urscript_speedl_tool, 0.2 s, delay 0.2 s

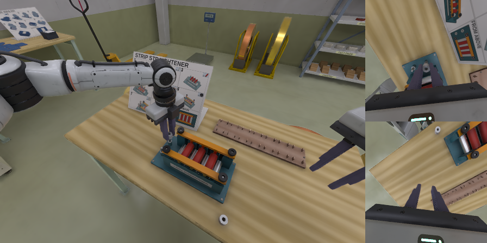R 354 338 146, 0 100 0, -35 0 94, 36. L -54 435 353, 0 100 0, 68 0 73, 23. Base. Camera 518, 0 72 70, 100 0 0

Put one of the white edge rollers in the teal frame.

speedl(in_tool([0.000, 0.000, 0.000, 0.00, 0.00, 0.00]), a=5) # right
rq_move(183) # right
speedl(in_tool([0.008, 0.000, 0.015, 0.00, 0.00, 0.00]), a=5) # left
rq_move(254) # left
set_base([0.000, 0.000, 0.00])
